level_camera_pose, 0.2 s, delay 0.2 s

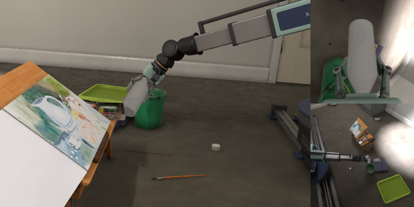R -45 442 1523, -58 81 4, -81 -58 -5, 67. Base. Camera 614, 2 30 95, 100 -7 0
R489610631442581504419442495067 B500500500

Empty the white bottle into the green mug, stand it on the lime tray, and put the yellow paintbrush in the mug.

R487610633439579498421439499056
